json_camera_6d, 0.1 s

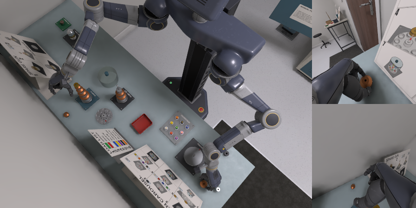R -451 -52 1105, -3 64 77, -99 -10 4, 48, tips 15 4 125, 15 89 126, 6 43 74, -10 41 66, -21 39 59. L 255 422 1209, -29 50 81, -58 -77 27, 20, tips 15 -22 124, 14 -70 125, 6 -44 69, -10 -40 61, -21 -40 55. Base. Camera 1300, 0 -33 -94
{"right": {"position": [-0.451, -0.052, 1.105], "rotation": [-0.106, 0.762, -0.639, -0.994, -0.102, 0.043], "gripper": 0.048, "thumb": [0.015, 0.004, 0.125], "index": [0.015, 0.089, 0.126], "middle": [0.006, 0.043, 0.074], "ring": [-0.010, 0.041, 0.066], "little": [-0.021, 0.039, 0.059]}, "left": {"position": [0.255, 0.422, 1.209], "rotation": [-0.765, 0.389, -0.514, -0.575, -0.771, 0.272], "gripper": 0.020, "thumb": [0.015, -0.022, 0.124], "index": [0.014, -0.070, 0.125], "middle": [0.006, -0.044, 0.069], "ring": [-0.010, -0.040, 0.061], "little": [-0.021, -0.040, 0.055]}, "base": [0.000, 0.000, 0.000]}

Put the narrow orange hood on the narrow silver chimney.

{"right": {"position": [-0.451, -0.053, 1.105], "rotation": [-0.106, 0.762, -0.639, -0.994, -0.102, 0.044], "gripper": 0.048, "thumb": [0.015, 0.004, 0.125], "index": [0.015, 0.089, 0.126], "middle": [0.006, 0.044, 0.074], "ring": [-0.010, 0.041, 0.065], "little": [-0.021, 0.040, 0.059]}, "left": {"position": [0.247, 0.406, 1.190], "rotation": [-0.776, 0.374, -0.508, -0.557, -0.783, 0.276], "gripper": 0.005, "thumb": [0.016, -0.039, 0.120], "index": [0.017, -0.052, 0.121], "middle": [0.006, -0.044, 0.066], "ring": [-0.010, -0.041, 0.058], "little": [-0.021, -0.040, 0.054]}, "base": [0.000, 0.000, 0.000]}
